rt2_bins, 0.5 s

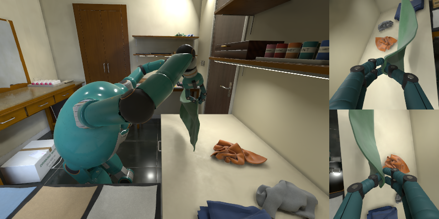R 543 -89 1137, 33 36 -87, 93 3 37, 0, tips 0 -11 147, 12 5 147, -12 5 148. L 507 250 1135, 54 -56 -63, -84 -29 -45, 0, tips 0 6 146, 12 -8 148, -12 -5 147. Base. Camera 432 -778 1347, -6 93 -36, 100 7 1

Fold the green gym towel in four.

0 128 128 128 128 128 128 255 128 128 128 128 128 128 128 128 128 128 128 128 129 130 128 255 128 128 128 128 128 128 128 128 128 128 128 128
